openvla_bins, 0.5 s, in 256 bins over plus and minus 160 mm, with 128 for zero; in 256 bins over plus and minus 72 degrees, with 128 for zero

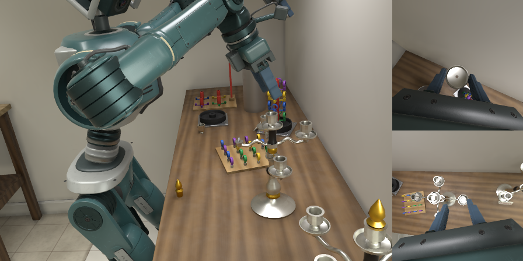R 155 -87 768, 50 74 45, 23 38 -90, 44. L 357 -465 1437, 64 66 41, 18 39 -90, 53. Base. Camera 1439, -10 -91 -41

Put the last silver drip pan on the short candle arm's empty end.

128 128 128 128 128 128 101 86 149 48 129 141 134 99 128 128 128
